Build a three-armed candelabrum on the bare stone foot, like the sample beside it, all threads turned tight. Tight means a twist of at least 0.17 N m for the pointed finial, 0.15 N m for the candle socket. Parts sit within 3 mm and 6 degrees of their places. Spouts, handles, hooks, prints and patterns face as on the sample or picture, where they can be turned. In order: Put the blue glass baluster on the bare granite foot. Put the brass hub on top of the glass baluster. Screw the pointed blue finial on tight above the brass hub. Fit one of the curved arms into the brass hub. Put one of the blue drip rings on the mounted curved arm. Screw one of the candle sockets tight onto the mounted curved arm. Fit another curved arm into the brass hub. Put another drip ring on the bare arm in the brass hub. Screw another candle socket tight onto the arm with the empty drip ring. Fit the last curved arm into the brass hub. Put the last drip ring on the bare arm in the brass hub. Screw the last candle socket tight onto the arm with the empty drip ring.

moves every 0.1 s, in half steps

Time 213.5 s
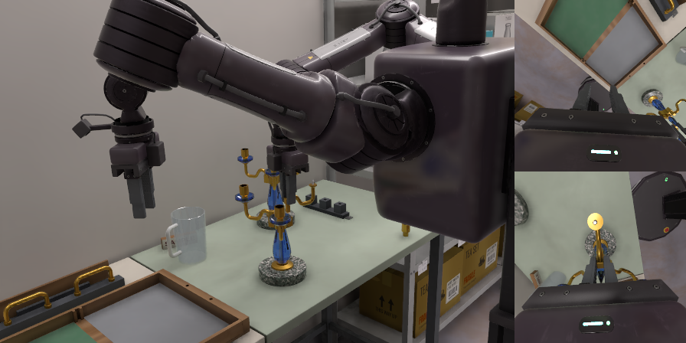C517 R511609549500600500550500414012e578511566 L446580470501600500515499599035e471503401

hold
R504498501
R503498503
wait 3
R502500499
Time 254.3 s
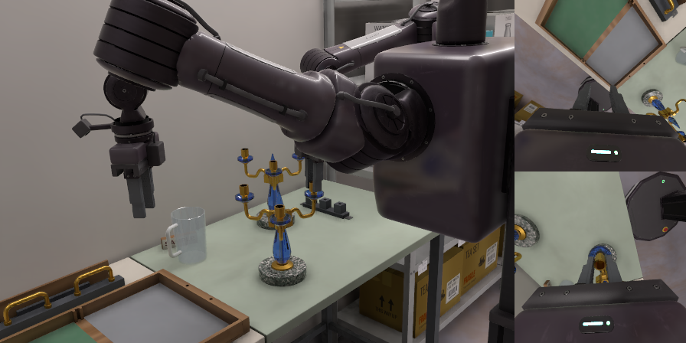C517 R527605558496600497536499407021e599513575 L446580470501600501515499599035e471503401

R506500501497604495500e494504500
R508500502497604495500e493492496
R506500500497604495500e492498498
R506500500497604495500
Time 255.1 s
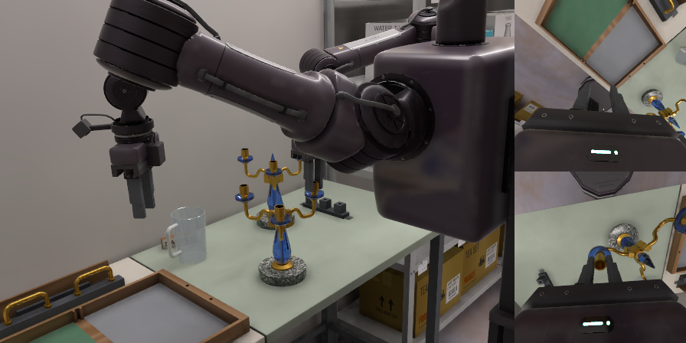C517 R527605558496600498423496436021e599517576 L446580470501600500515499599035e471503401

hold
R506500500500498500510
R506500501500498500509
hold
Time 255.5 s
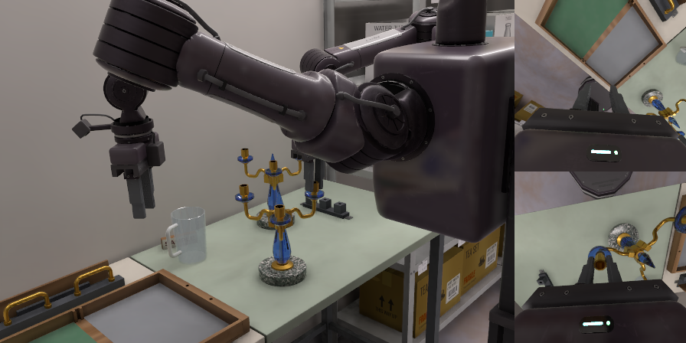C517 R527605558496600498423496436024e599517576 L446580470501600500515499599035e471503401

R504498499
R500498498500486500500
R500498498502446500500e491486494
R502500499504412501500
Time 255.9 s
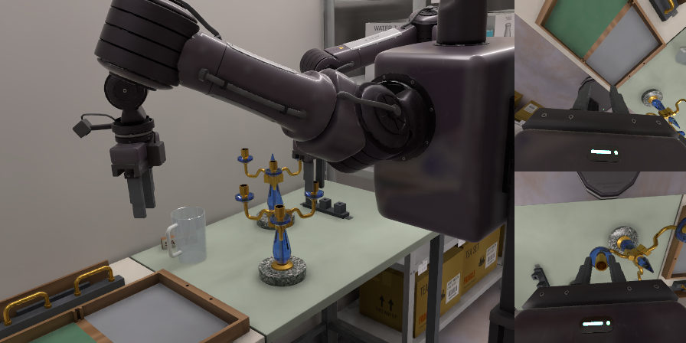C517 R527605558497600498436496423030e599515576 L446580471501600500515499599035e471503401

R502498499503400503500
R502498499501398502500e494482492
R504498501503398503500
R502500500503400503500
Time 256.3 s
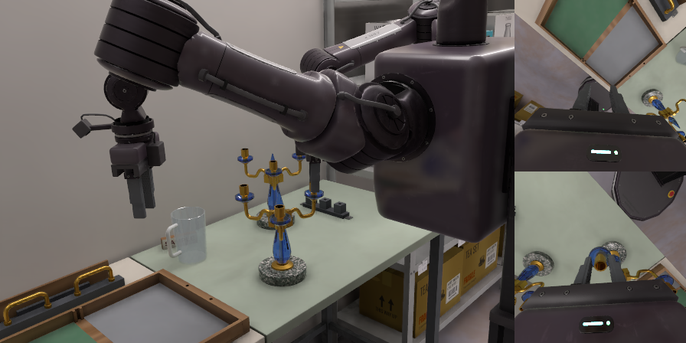C517 R527605558497600498509498400030e598511574 L446580470501600500515499599035e471503401

R502500499503400503500e492478490
R502498500503398503500
R504498501503398503500
R504500499503398503500
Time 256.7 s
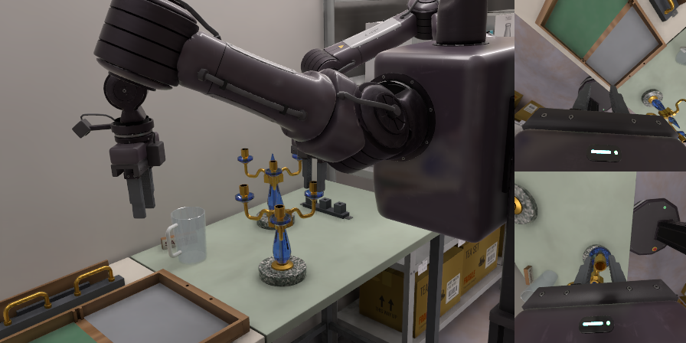C517 R527605558497600497577501436030e598507572 L446580470501600501515499599035e471503401

R502498499503400503500e491478487
R502498500503400503500
R502498500503398503500
R504500499503398503500e495498497
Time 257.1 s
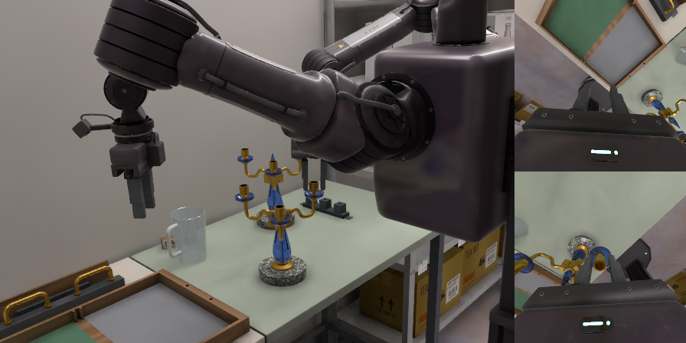C517 R527605558497600498600503509030e596503570 L446580470501600500515499599035e471503401

R504500499503398503500
R502498500503398503500e499506504
R502498500503400503500
R502500499503400503500e496504501
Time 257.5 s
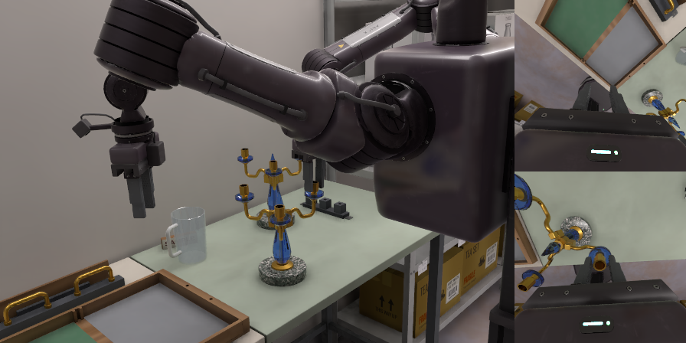C517 R527605558497600498564504576030e597503570 L446580470501600500515499599035e471503401

R502498499503398503500
R504498499503398503500e498506501
R504498499503398503500
R502500500503398503500e496502501
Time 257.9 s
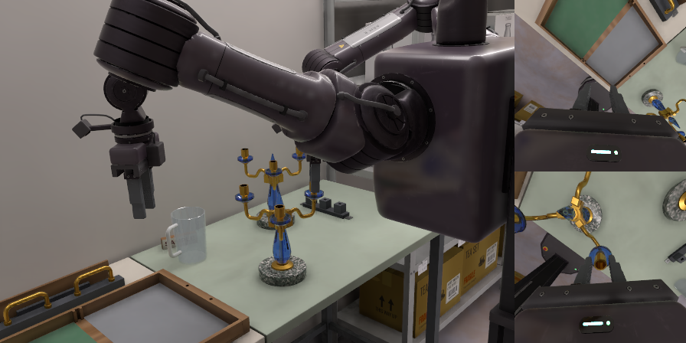C517 R527605558497600498491502600030e597503570 L446580470501600500515499599035e471503401

R502500500503398503500e495506503
R502500500501412502500
R502498500502452500500
R502498499502486500500
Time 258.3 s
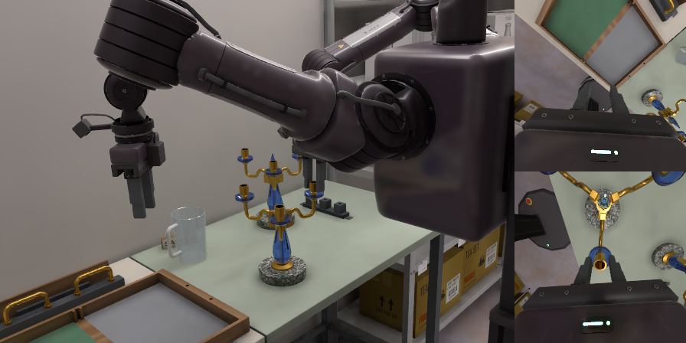C517 R527605558497600498436500577030e596502570 L446580470501600500515499599035e471503401

R504498499500498500500
hold
hold
R502500500500500500487
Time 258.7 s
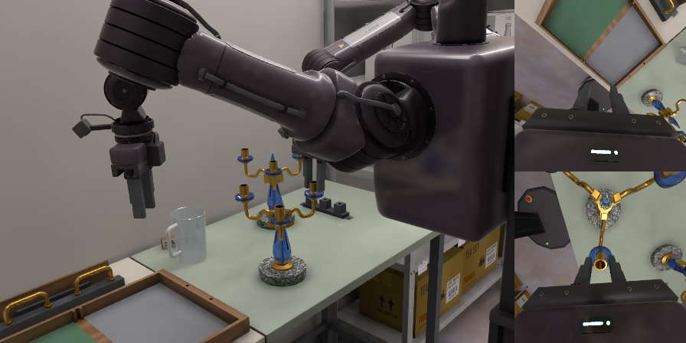C517 R527605558497600498435500576030e596502570 L446580470501600500515499599035e471503401

R502500499
hold
hold
R504498501500502502493
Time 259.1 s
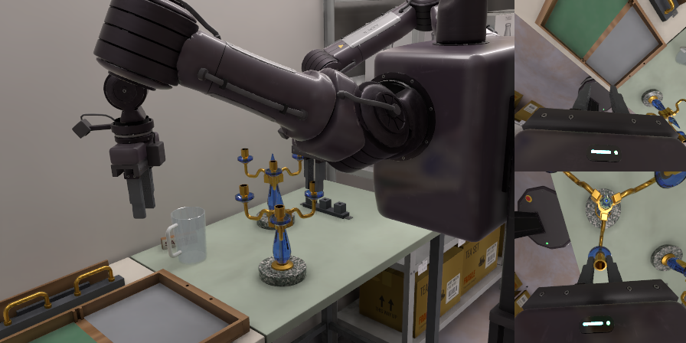C517 R527605558497600498435500576021e596502570 L446580470501600500515499599035e471503401

hold
R502498500500512500500
R502498499498548500500
R504498499496582499500
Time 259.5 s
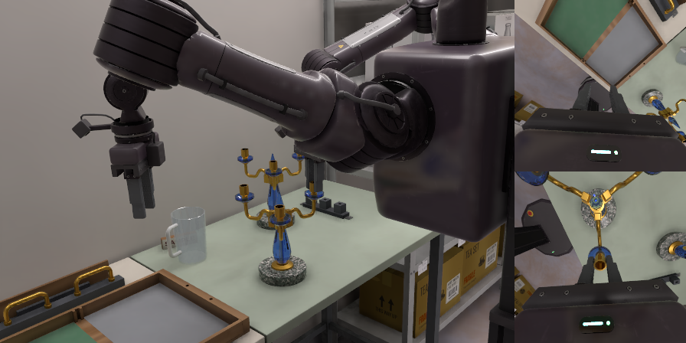C517 R527605558497600498457501590021e597503570 L446580470501600501515499599035e471503401

R502498500496596499500
R502498500496598499500e500518508
R504498501496596499500
R504498501499596498500
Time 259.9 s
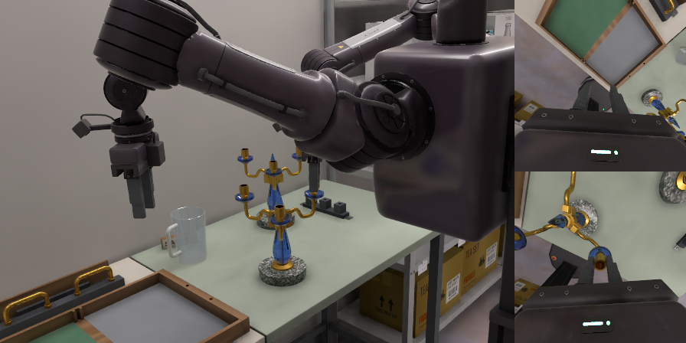C517 R527605558497600497530504595021e598508573 L446580470501600501515499599035e471503401

R504498501499598498500
R504500501496598499500
R504500501497596497500e499516506
R504498501499596498500
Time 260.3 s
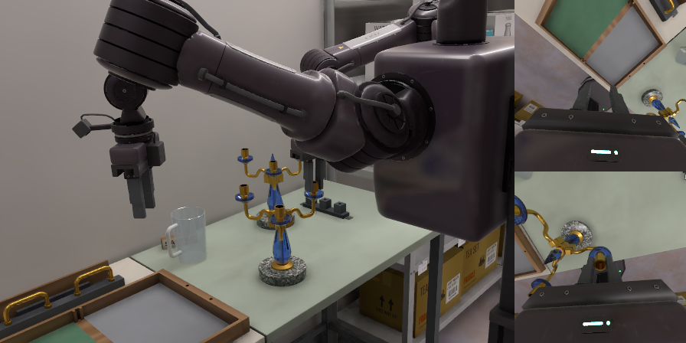C517 R527605558497600497587504549021e598512575 L446580470501600500515499599035e471503401

R504498501499596498500
R504500501497596497500e496506501
R506500501497598497500e495494497
R506500500499596496500
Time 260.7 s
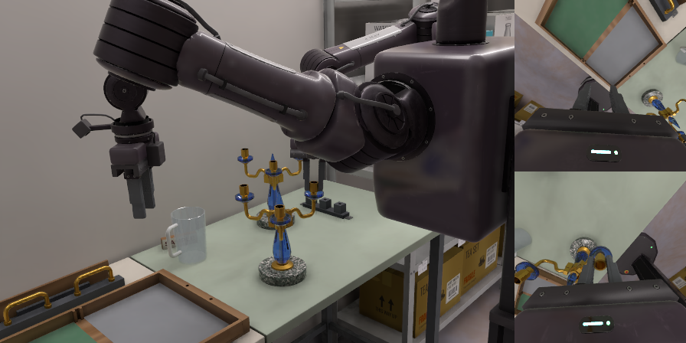C517 R527605558496600497597503477021e599514575 L446580470501600500515499599035e471503401

R506498501499596496500e492500498
R506500501497590497500e493490494
R506500501499564498500
R506498501500542498500
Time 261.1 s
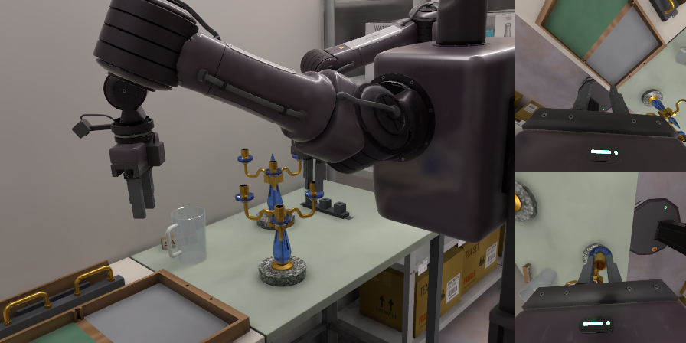C517 R527605557496600497569501427021e599514575 L446580470501600501515499599035e471503401

R506500501500536498500
R505500503500532498500
R505500503500522498500
R504498501500490500500
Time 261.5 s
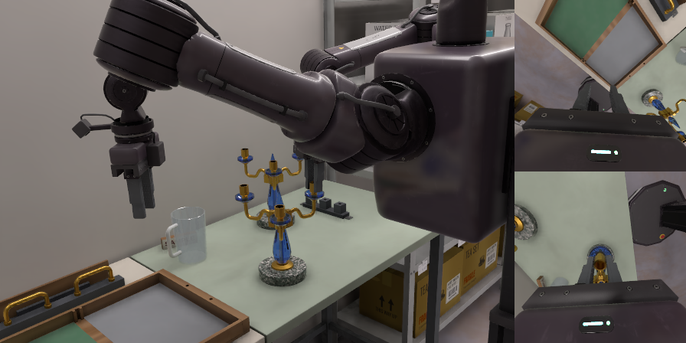C517 R527605557496600497554500416021e599515576 L446580470501600501515499599035e471503401

hold
R505498497
hold
hold
R505500497500502500490
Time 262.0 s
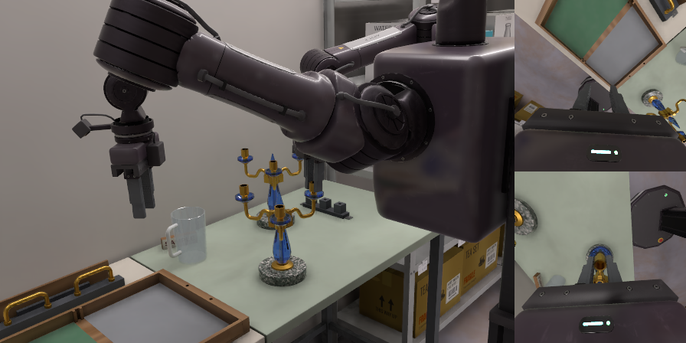C517 R527605558496600497559500419021e599515576 L446580470501600500515499599035e471503401

R505500497500510500500
R504500499498520500500
R501500502498530500500
R501500502500534500500e495492497
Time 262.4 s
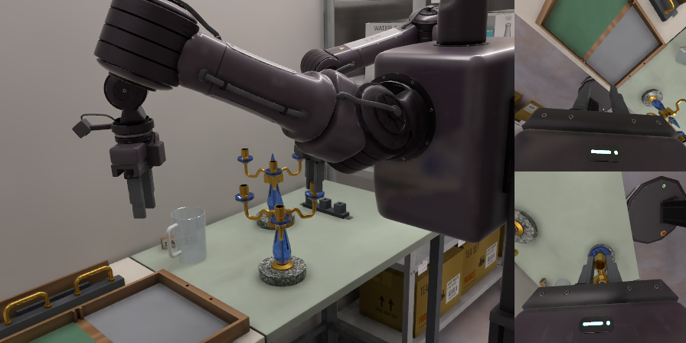C517 R527605557496600497547499412021e599516576 L446580470501600501515499599035e471503401

R502500500500532500500e494482492
R502500500500522500500
hold
hold
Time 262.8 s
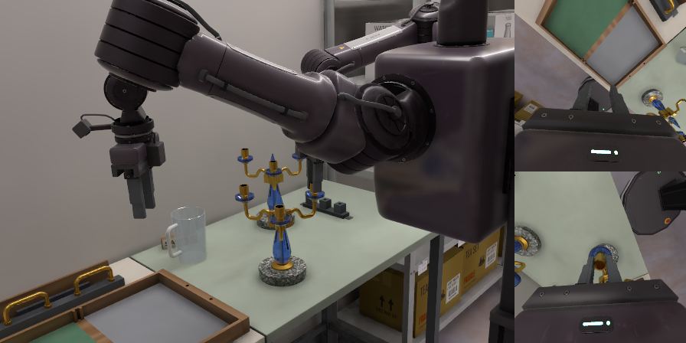C517 R527605557496600497533498406021e599514575 L446580470501600501515499599035e471503401

hold
R501500502500508500500
R501500502500514500500
R501500502500524500500
